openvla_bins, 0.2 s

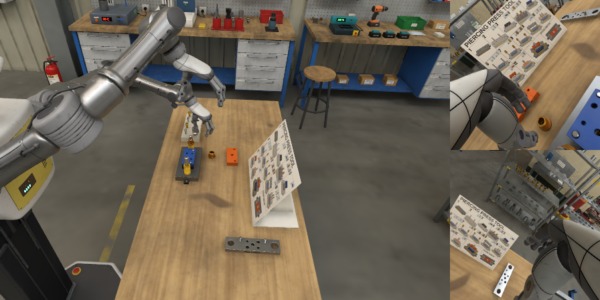R -76 -158 919, -3 78 63, 100 5 0, 104, tips 9 -10 133, 25 112 135, 7 113 135, -11 113 131. L -114 -90 1501, -2 78 62, -91 -27 32, 39, tips 14 -23 134, 25 -79 135, 7 -79 136, -11 -43 71. Base. Camera 1031, 3 -78 -63

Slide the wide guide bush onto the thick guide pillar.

129 128 129 128 128 128 255 128 128 128 128 128 128 128 128 128 128 128 128 151 152 144 128 137 140 98 128 128 128 128 128 128 128 128 128 128 128 128 128 128 128
